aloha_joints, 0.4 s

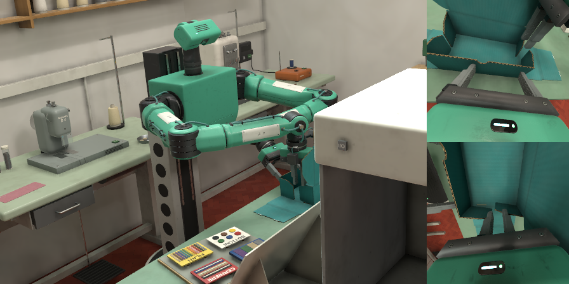R joints 91 31 -90 90 90 -89 -38, 637 -131 878, 3 2 -100, 99 11 3, 21. L joints 81 15 -98 120 23 -94 100, 539 -48 858, 81 -12 -57, -13 -99 3, 100. Torso joints 517. Base. Camera 1648 -1606 1650, -65 69 -32, 74 66 -8
[1.410, 0.266, -1.713, 2.100, 0.394, -1.635, 1.748, 0.91, 1.586, 0.546, -1.571, 1.568, 1.574, -1.545, -0.661, 0.19, 0.517, 0.000, 0.000, 0.000]

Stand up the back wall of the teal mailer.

[1.412, 0.268, -1.711, 2.095, 0.398, -1.627, 1.743, 0.91, 1.550, 0.534, -1.587, 1.540, 1.591, -1.550, -0.737, 0.17, 0.515, 0.000, 0.000, 0.000]
